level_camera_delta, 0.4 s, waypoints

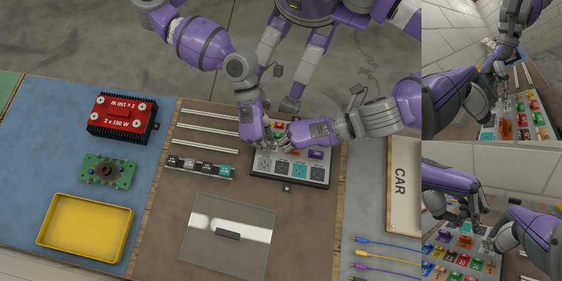R 85 759 296, 44 88 -17, -27 -5 -96, 0, tips 15 36 125, 17 55 126, 7 45 63, -10 44 55. L 123 728 287, -35 94 5, 93 34 12, 0, tips 21 -44 81, 17 -48 125, 6 -43 74, -10 -40 66. Base. Camera 827, -9 92 38, 100 9 0

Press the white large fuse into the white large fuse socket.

R499502500506504498500t502511497i501490497m500500500r500500500 L483510504t500500500i500500500m500500499r500500500 B500500500
